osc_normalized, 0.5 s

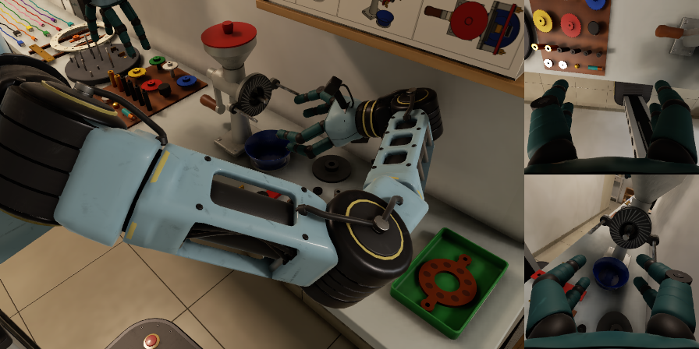R 487 -161 134, -13 92 -36, 94 23 26, 66, tips 19 -42 131, 19 41 131, -19 41 131, -19 -41 131. L 417 253 223, 0 0 -100, 0 -100 0, 112, tips 19 66 131, 19 -66 131, -19 -66 131, -19 66 131. Base. Camera -2 -539 595, 52 51 -69, 64 -76 -8

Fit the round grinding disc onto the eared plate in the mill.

[0.019, -0.092, -0.250, -0.523, -0.380, 0.417, -0.20, 0.000, 0.000, 0.000, 0.000, 0.000, 0.000, 0.000, 0.000, 0.000, 0.000, 0.000, 0.000, 0.000, 0.000, 0.000, 0.000, 0.000, 0.000, -1.00, 0.000, 0.000, 0.000, 0.000, 0.000, 0.000, 0.000, 0.000, 0.000, 0.000, 0.000, 0.000, 0.000, 0.000, 0.000]
